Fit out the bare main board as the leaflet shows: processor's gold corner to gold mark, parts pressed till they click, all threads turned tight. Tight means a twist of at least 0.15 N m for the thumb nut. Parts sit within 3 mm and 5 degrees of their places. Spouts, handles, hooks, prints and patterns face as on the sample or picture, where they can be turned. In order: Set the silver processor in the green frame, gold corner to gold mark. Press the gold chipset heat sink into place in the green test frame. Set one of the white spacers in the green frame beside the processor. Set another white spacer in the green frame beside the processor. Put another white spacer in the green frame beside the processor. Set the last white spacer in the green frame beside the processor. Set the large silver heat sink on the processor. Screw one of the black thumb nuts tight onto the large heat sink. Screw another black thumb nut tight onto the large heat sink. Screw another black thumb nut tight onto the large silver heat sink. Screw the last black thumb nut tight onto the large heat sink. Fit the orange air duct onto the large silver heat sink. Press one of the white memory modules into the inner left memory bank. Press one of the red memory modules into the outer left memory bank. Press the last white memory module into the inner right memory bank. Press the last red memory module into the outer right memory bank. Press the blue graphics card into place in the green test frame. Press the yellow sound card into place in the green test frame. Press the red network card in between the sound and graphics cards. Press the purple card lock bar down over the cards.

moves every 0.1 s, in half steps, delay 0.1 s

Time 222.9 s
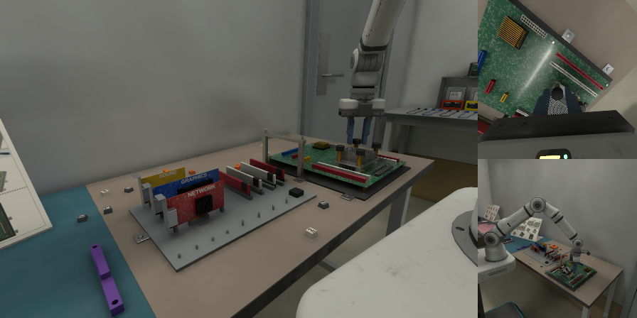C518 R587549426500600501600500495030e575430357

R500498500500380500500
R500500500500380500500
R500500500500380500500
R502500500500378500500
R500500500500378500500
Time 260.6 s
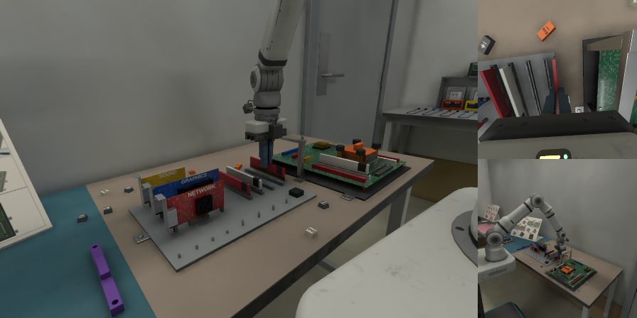C518 R517558408499600500580501560006e536429353

R546412488500498500500
R571406482
R596406475
R609414471500498498500
R613440469
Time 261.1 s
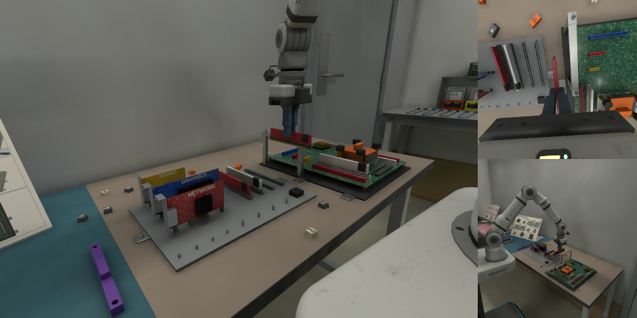C518 R535535404499600501579500561006e548414340

R611472471500498498500
R596510475
R578542479500498498500
R549570485
R525582493
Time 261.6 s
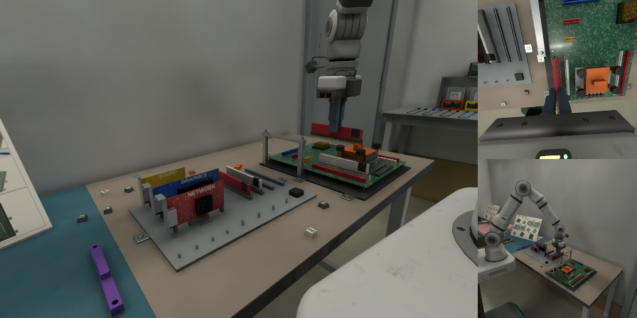C518 R559533397499600502578499563006e560408333

R510578499
R502566498
R500542498500500500500
R498520498
hold
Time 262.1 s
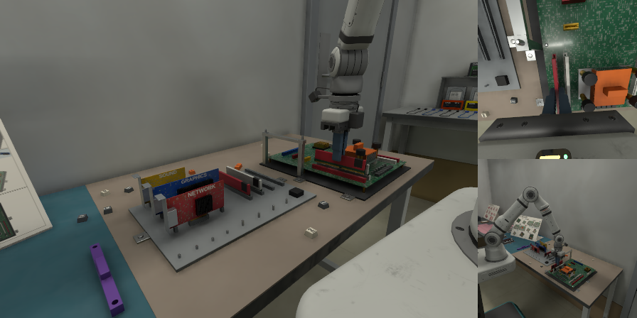C518 R562552397500600501578499563006e562416344

R500500500
hold
R500500500
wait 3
R500500500
R500502500500498502500
R500504500
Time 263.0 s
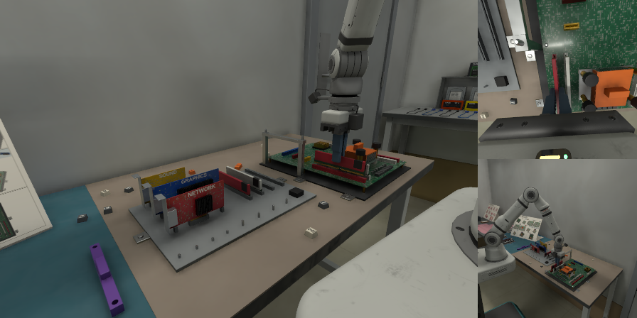C518 R562552396500600501578499563006e562417345

R502506500
R500506500
R500506500
R500506500
R500508500
